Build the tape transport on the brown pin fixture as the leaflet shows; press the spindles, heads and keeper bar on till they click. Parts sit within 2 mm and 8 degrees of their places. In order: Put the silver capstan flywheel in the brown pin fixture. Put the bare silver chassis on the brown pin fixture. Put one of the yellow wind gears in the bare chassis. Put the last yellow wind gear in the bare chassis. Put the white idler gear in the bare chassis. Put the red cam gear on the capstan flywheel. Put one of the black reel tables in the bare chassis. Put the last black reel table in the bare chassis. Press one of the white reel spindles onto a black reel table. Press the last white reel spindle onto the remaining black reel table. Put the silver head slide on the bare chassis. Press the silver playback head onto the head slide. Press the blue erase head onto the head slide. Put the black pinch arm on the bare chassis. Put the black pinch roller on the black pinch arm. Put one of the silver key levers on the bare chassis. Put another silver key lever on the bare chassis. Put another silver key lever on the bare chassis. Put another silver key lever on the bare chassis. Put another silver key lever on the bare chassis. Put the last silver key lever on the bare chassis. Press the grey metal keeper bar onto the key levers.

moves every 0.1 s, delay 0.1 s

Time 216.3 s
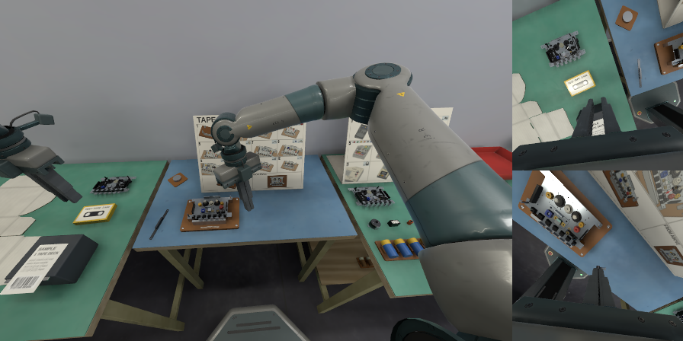C543 R490618328520595478575500566001e560533342 L368598324500600500599500484018e332543248

R431499490500456501500e415505486
R432499491501457501500e420504481
R435499492501459501500e425503477
R446500493501466501500
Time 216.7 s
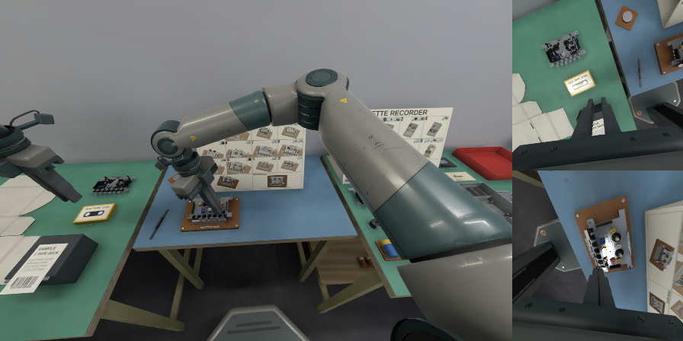C543 R463618325529595492524500597001e523535336 L369598324500600500599500484018e333542248

R460503495501475501500
R478509498500486501500
R492513500
R499511500500498501500
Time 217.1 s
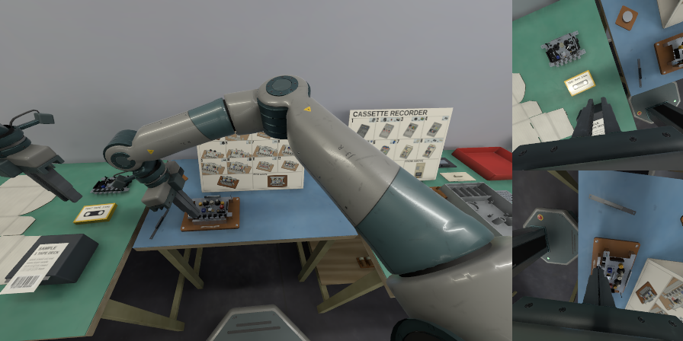C543 R450619323530595501497500600001e513536333 L369598324500600500599500484018e333542248

hold
hold
hold
hold
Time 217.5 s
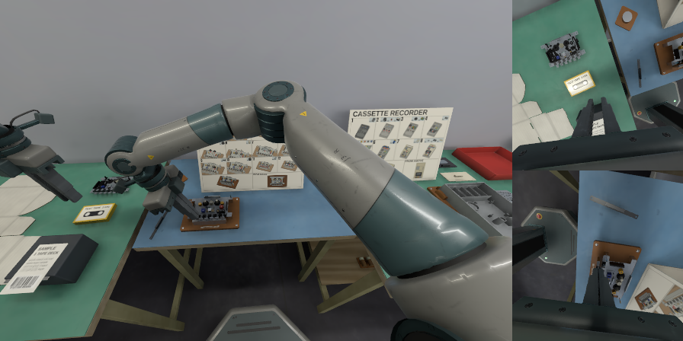C543 R449622323529596501495500600001e512538332 L369598324500600500599500484018e333542248

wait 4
R501500499
R502502499
R502503500
R502505500
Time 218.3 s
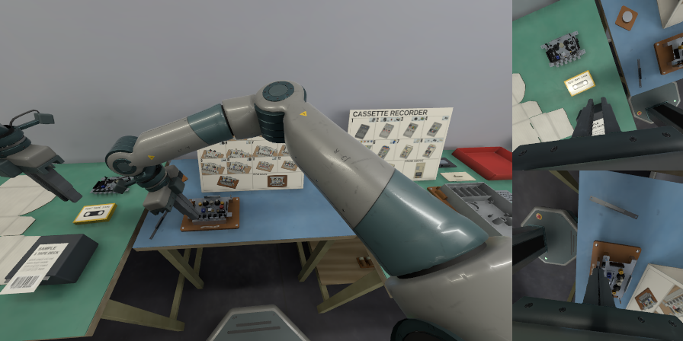C543 R450623323529596501495500600001e512538333 L369598324500600500599500484018e333542248

R501505499
R501505499
R501503499
hold
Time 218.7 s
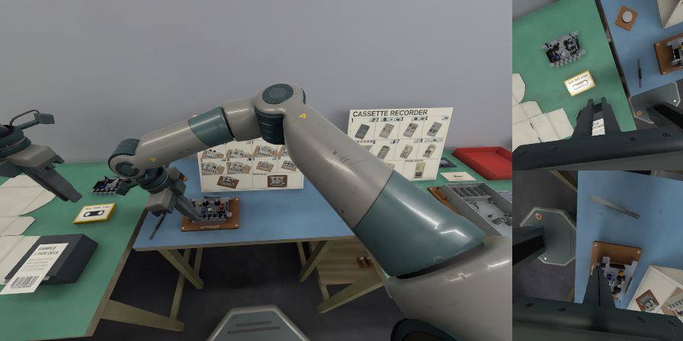C543 R450625324529596501495500600001e512539333 L369598324500600500599500484018e333542248

hold
hold
R501499499500500500510
R501499499500500500507
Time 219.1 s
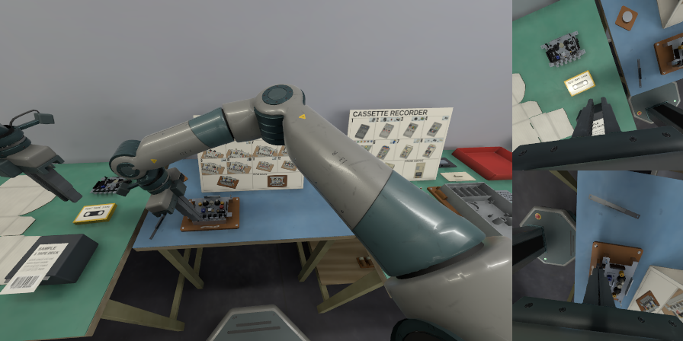C543 R450625324529596501495500600003e512540333 L369598324500600500599500484018e333542248

hold
hold
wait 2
R502487499 L511503500
R507476499501500501504 L523509500
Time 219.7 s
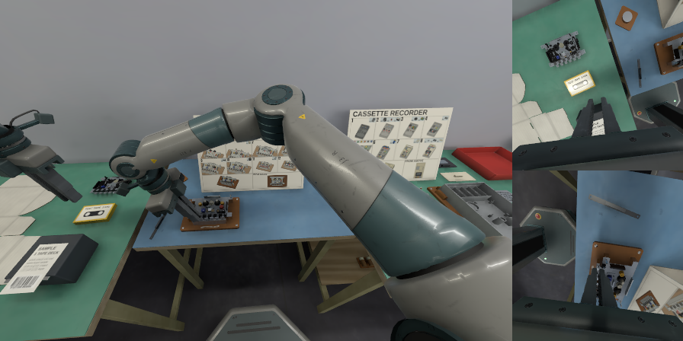C543 R450624323529596501495501600005e512539333 L369598324500600500599500484018e333542248

R526471501500501503500 L539516501
R547475502500501505504 L551521502e506495527
R564480504499500507500 L560524503e508492533
R571483504499500507504 L565526503
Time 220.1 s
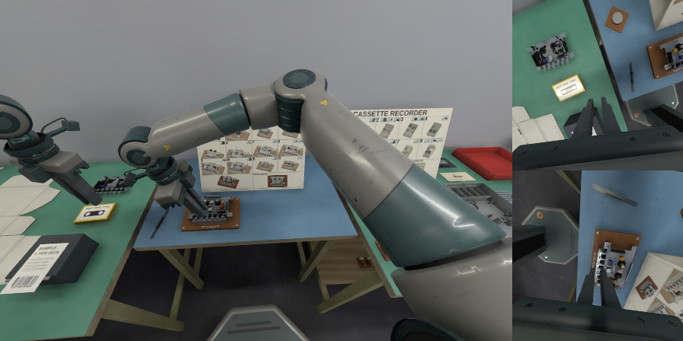C543 R463616324524597502496500600013e528532338 L385605325500600500599500484018e335541257

R573485503499500507500 L565527503
R573485502499500507504 L563528502
R573485503499500507500 L554529502
R574485503499500507504 L544530501e516505538
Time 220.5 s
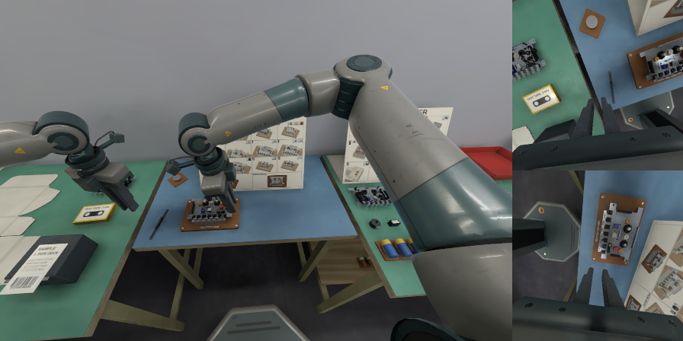C543 R487610325515599501495499600021e559528341 L406615326499600500599501484018e341540273

R574484503499500507500 L529529500e512505526
R573484502499500507503 L517526499
R572485502499500507500e593499473 L507523499
R568486502499500506500e587502469 L503521499
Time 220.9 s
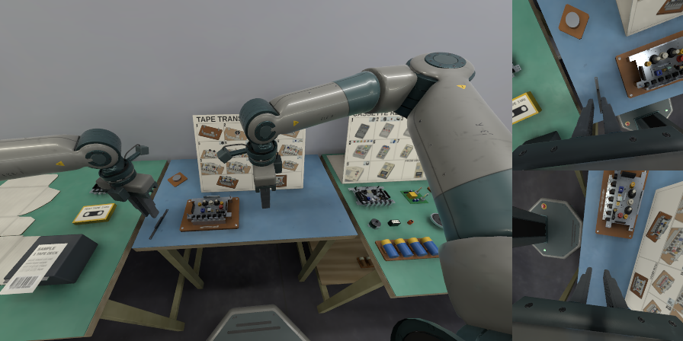C543 R509605326507600501495499600028e584527337 L413624326500600500599500484018e343541279

R557490502499500505500e572505470 L501519500
R543496501499500504500e553509475 L501517500
R526505501 L500512500
R512511500500500500503
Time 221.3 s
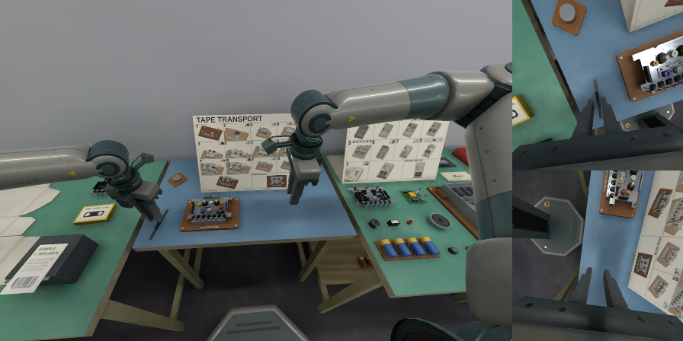C543 R528604327499600500495500600028e613530325 L413632326500600500599500484018e344545281

R504511499 L500501499
hold
R500501499
hold
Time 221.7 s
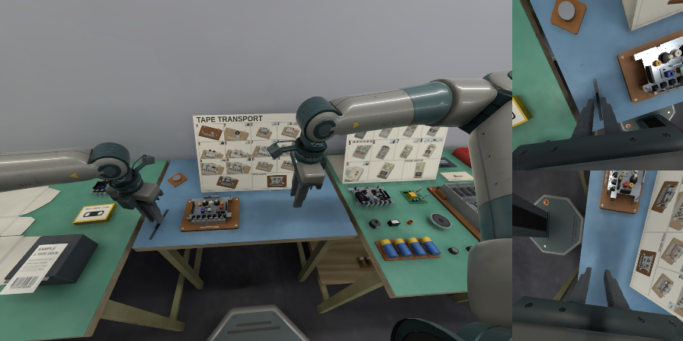C543 R529606327500600500495500600031e613531325 L413632326500600500599500484018e344545281

hold
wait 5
L501503499
L501506498501499500495
L501509498
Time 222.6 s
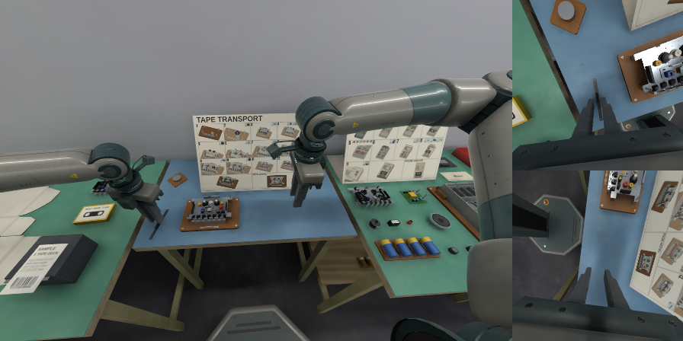C543 R529606327500600500495500600031e613531325 L413633326500600500599500484013e344545281

L501508498
hold
L501502499
hold
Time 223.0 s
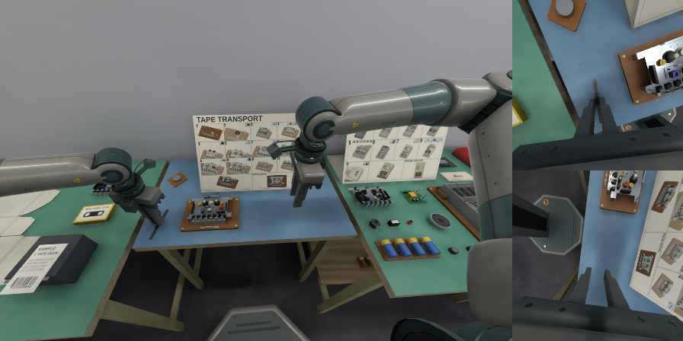C543 R529606327500600500495500600031e613531325 L413635326500600501599500484013e344546281

L500500499500500500487
L500499499
hold
hold
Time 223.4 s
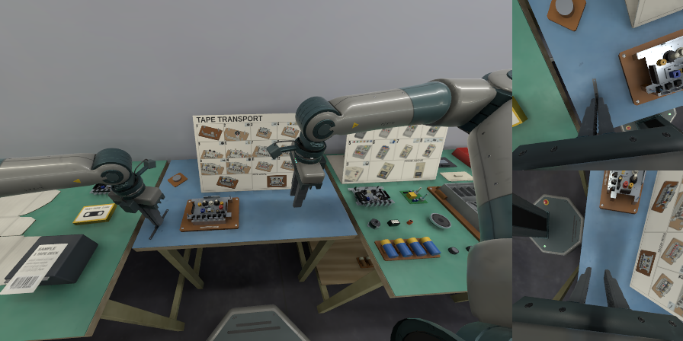C543 R529606327500600500495500600031e613531325 L413636326500600501599500484005e344547281

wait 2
L501488499
L501477499
L503466499500502500500
L507461499500506500500
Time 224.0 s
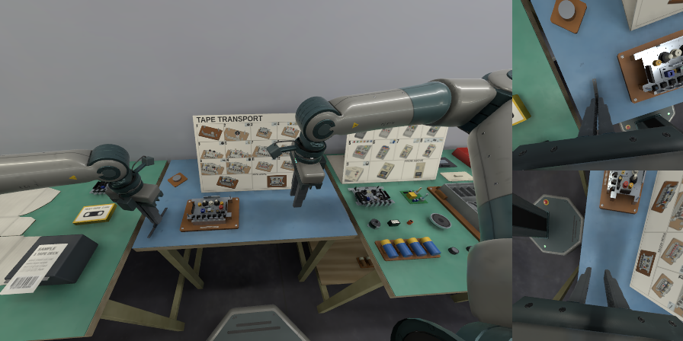C543 R529606327500600500495500600031e613531325 L413629326500600501599500484005e343544280

L520466500500517500500
L534474501500529501500e518484529
L544485501499537501500e526485540
L548492502499540501500e529488543
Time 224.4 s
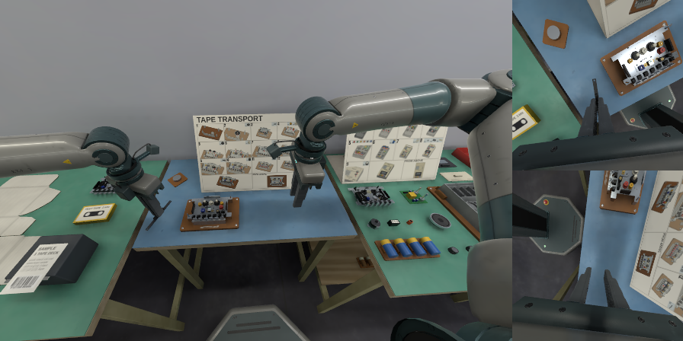C543 R529606327500600500495500600031e613531325 L423620326500600501590500457005e348539288

L549496501500541500500e532492542
L549497501500542499500
L548497500500542499500
L548497501500541499500
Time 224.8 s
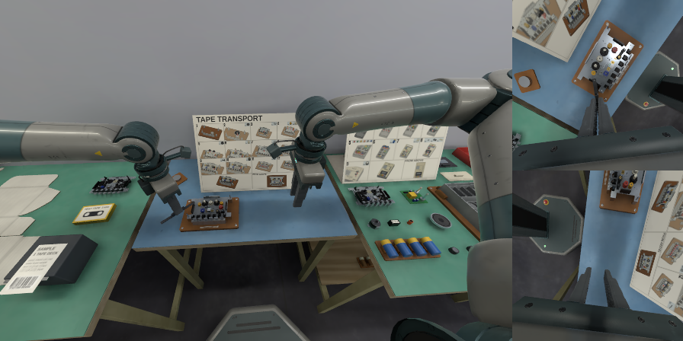C543 R529606327500600500495500600031e613531325 L439619326500600500558500418005e360536302

L547497501500540500500
L545498501500538500500e539497534
L536501500500531500500e531497526
L527504500500522499500
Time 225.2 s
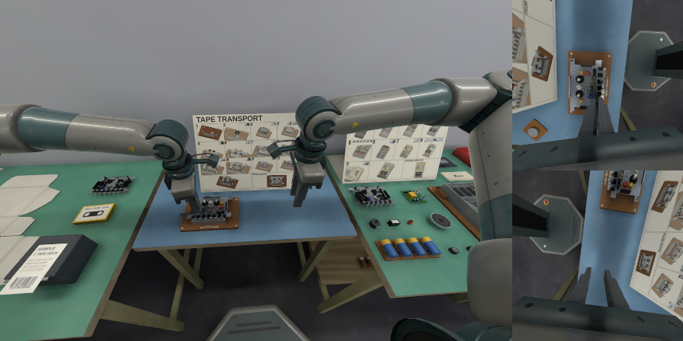C543 R529606327500600500495500600031e613531325 L455618327499600500516500401005e373535313

L515509500500513499500
L506512500
L501510499
hold
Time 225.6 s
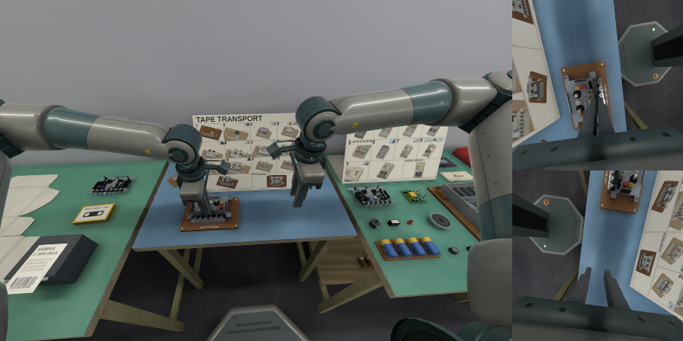C543 R529606327500600500495500600031e613531325 L459622327500600500504500400005e376536316

L500501499
hold
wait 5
L500500499
L499502499
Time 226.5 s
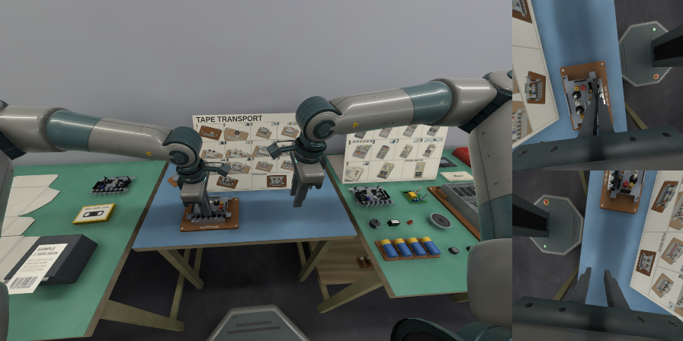C543 R529606327500600500495500600031e613531325 L459622327500600500504500400005e376538316

L499504499
L500505499
L500505499
hold
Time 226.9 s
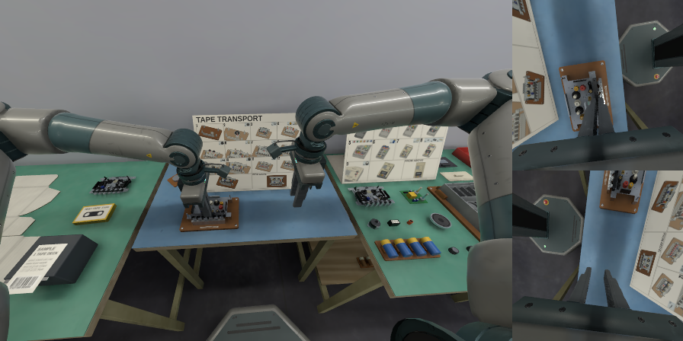C543 R529606327500600500495500600031e613531325 L458624327500600500504500400005e376538316

L500501499
L500500499
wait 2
L500502499
L500504499
L500507499
L500508499
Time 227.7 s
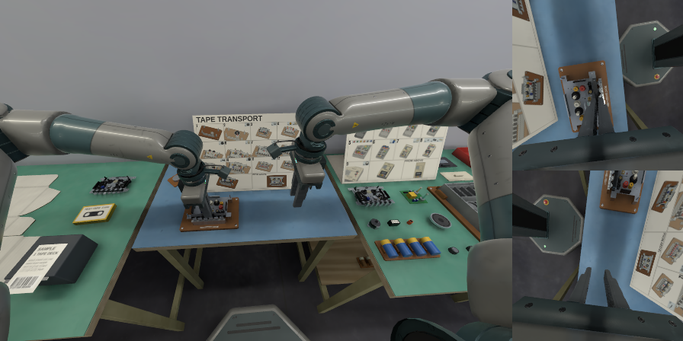C543 R529606327500600500495500600031e613531325 L458625327500600500504500400005e376539317

L500509499
L500508499
L500503499
L500499499
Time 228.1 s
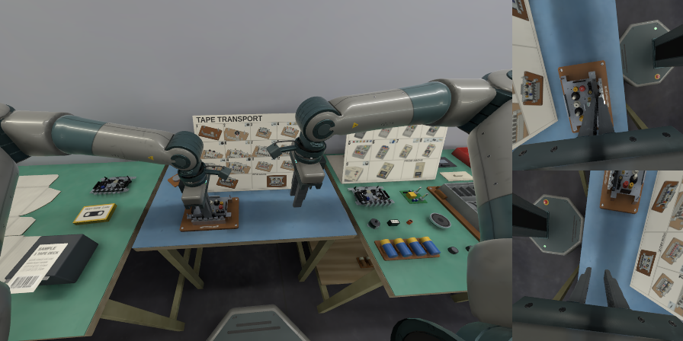C543 R529606327500600500495500600031e613531326 L458625327500600500504500400005e376540317

hold
hold
hold
L500499499501499500510
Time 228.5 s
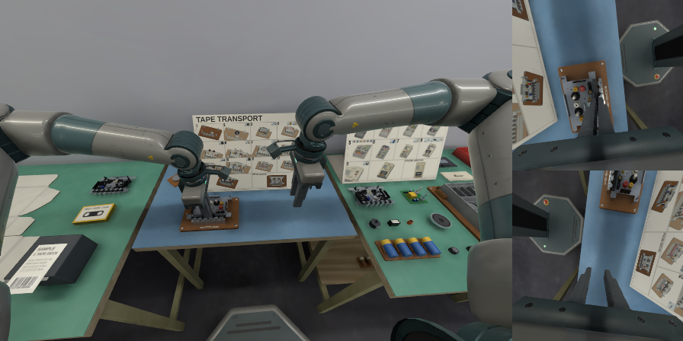C543 R529606327500600500495500600031e613531325 L458625327500600500504500400005e376540317

L500499499500499500505
L500499499500500500500
hold
hold
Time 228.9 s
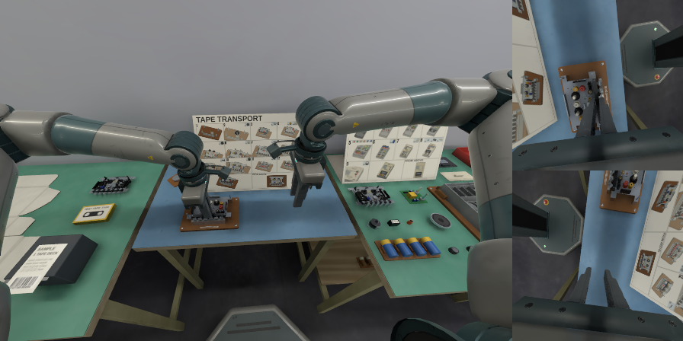C543 R529606327500600500495500600031e613531325 L458625327500600500505500400010e376540317

hold
L499487499
L495475499500500500532
L482462500
L468456499500500500540e472475472
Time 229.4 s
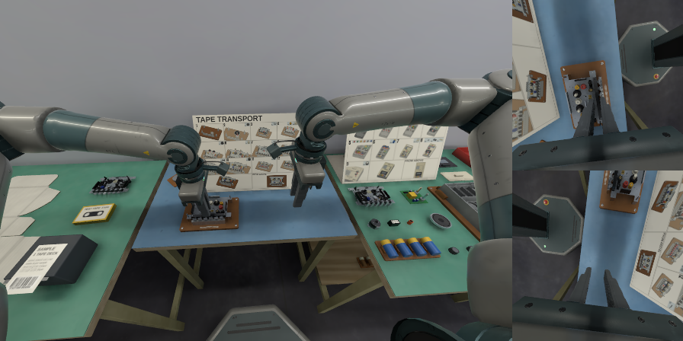C543 R529606327500600500495500600031e613531325 L456618327500600500505500400042e374536314

L456454500500500500532e463475462
L453456500500500500536
L459465500
L469477500
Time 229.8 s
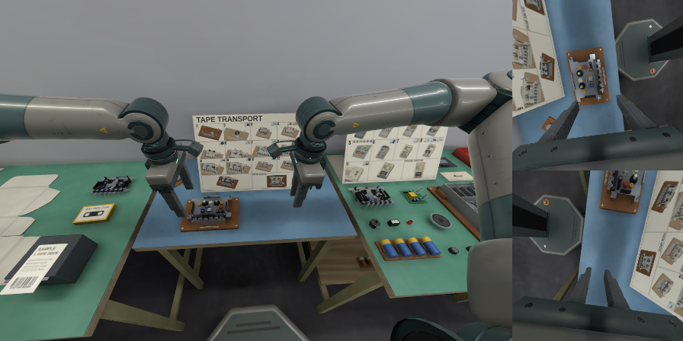C543 R529606327500600500495500600031e613531325 L442603328501600501505500400090e361528301

L482494500
L492506499
L498509499
hold
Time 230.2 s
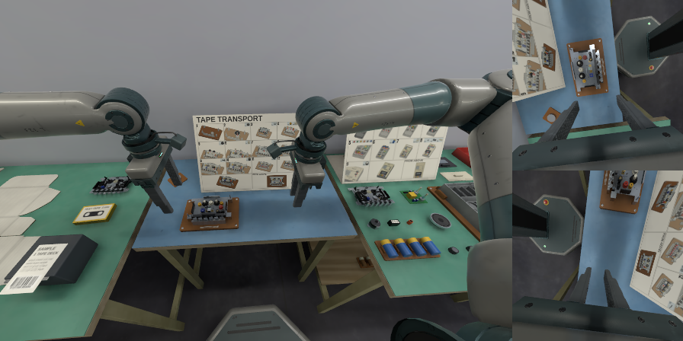C543 R529606327500600500495500600031e613531325 L437603328501600500505500400090e358529298

hold
hold
hold
hold
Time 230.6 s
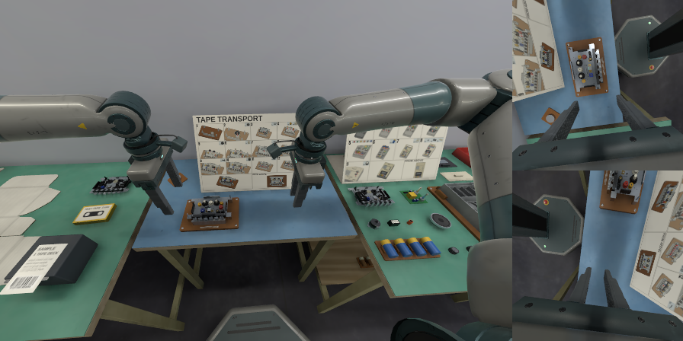C543 R529606327500600500495500600031e613531325 L437604328500600500505500400090e358530298

hold
hold
hold
hold
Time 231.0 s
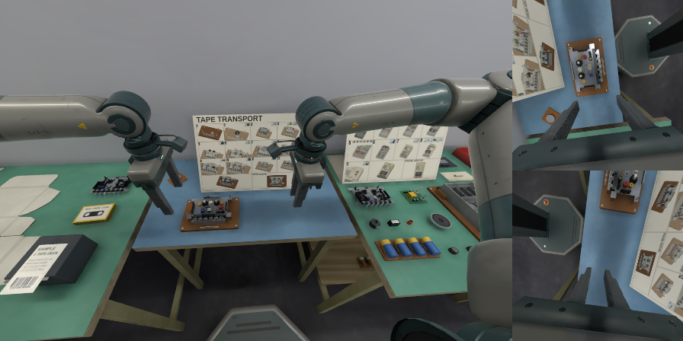C543 R529606327500600500495500600031e613531325 L437604328500600500505500400090e358530298

done
